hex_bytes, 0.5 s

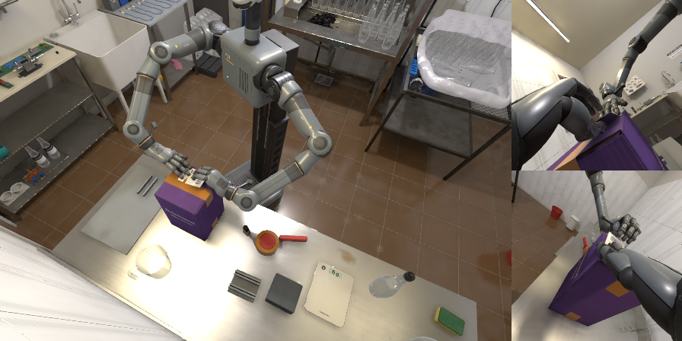R -323 927 639, 17 98 -11, 85 -20 -49, 30, tips 58 103 74, 33 143 93, 6 156 97, -22 145 96. L -181 861 555, -78 50 38, 45 87 -22, 21, tips 16 -27 123, 25 -64 124, 6 -65 124, -14 -65 120. Base. Camera 1195, 4 83 56, 100 -4 0

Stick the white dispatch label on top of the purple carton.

805801800800800800DCD8008008007F17D98488007CA8318027EF817800800800800800800A8080282E8037FD7F1802800800800800800800800800800
